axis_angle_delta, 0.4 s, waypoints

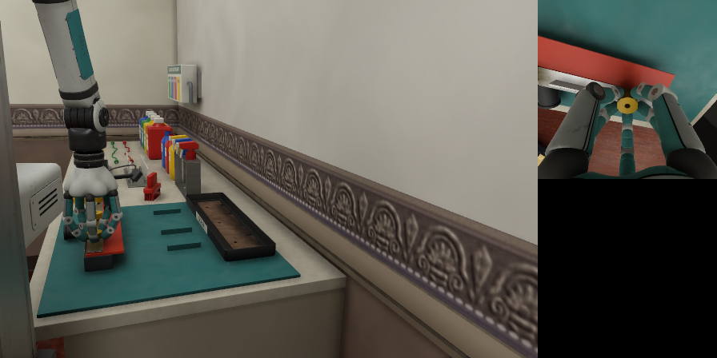R 410 -90 75, 0 0 -100, -89 45 0, 28, tips 0 -23 148, 21 -7 147, 13 18 147, -13 18 148, -20 -6 148. Camera -502 -309 411, 96 -17 -23, -17 -99 3

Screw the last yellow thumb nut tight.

position: 0.0 0.0 -0.1; rotation: 0.00 0.00 -1.00 32.1; gripper: 1.0; thumb: 0.0 2.8 -1.8; index: -3.4 1.2 -2.7; middle: -2.2 -2.9 -2.6; ring: 2.2 -3.1 -2.8; little: 3.5 1.1 -2.7
